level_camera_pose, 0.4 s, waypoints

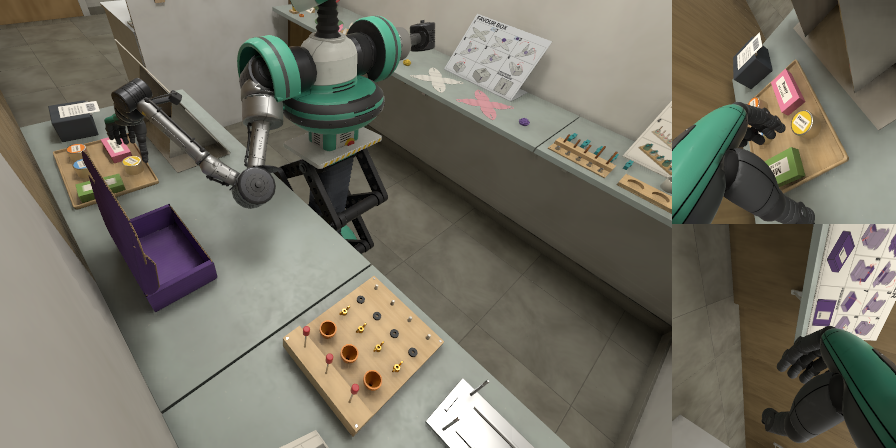R -107 667 1454, -62 59 52, -54 16 -83, 44, tips 15 17 124, 21 76 125, 4 76 126, -13 77 121, -28 79 109. L -487 604 794, -9 99 -10, 67 -1 -74, 89, tips 15 5 124, 21 -99 125, 4 -99 125, -13 -99 122, -28 -100 105. Base. Camera 1574, 8 73 68, 99 -11 0
R473667613438559552446516417044t500500500i500500500m500500500r500500500l500500500 L378651448491599490567499426089t500500500i500500500m500500500r500500500l500500500 B500500500

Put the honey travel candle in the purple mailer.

Rt500499500i500499500 L362659463490599490567499425090
